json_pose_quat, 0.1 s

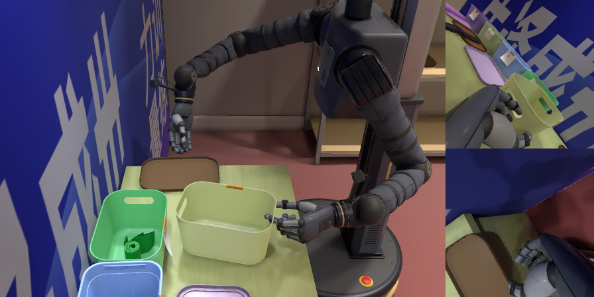R 553 76 23, -20 90 -38, 39 -28 -88, 30, tips 15 24 124, 21 69 125, 4 70 125, -12 70 122, -27 72 109. L 311 451 87, 87 -48 -10, -49 -87 0, 18, tips 15 -24 124, 15 -71 125, 6 -43 74, -10 -40 66, -21 -39 59. Camera 453 1259 814, -2 -83 -56, -100 2 1
{"right": {"position": [0.553, 0.076, 0.023], "rotation": [0.555, -0.801, -0.224, -0.028], "gripper": 0.030, "thumb": [0.015, 0.024, 0.124], "index": [0.021, 0.069, 0.125], "middle": [0.004, 0.070, 0.125], "ring": [-0.012, 0.070, 0.122], "little": [-0.027, 0.072, 0.109]}, "left": {"position": [0.311, 0.451, 0.087], "rotation": [0.167, 0.719, -0.189, 0.648], "gripper": 0.018, "thumb": [0.015, -0.024, 0.124], "index": [0.015, -0.071, 0.125], "middle": [0.006, -0.043, 0.074], "ring": [-0.010, -0.040, 0.066], "little": [-0.021, -0.039, 0.059]}}

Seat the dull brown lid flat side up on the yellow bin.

{"right": {"position": [0.552, 0.079, 0.016], "rotation": [0.573, -0.802, -0.170, -0.022], "middle": [0.004, 0.069, 0.125], "ring": [-0.012, 0.069, 0.122]}, "left": {"position": [0.317, 0.443, 0.086], "gripper": 0.016, "thumb": [0.015, -0.026, 0.124], "index": [0.015, -0.069, 0.126], "middle": [0.006, -0.043, 0.073], "ring": [-0.010, -0.040, 0.065], "little": [-0.022, -0.039, 0.059]}}
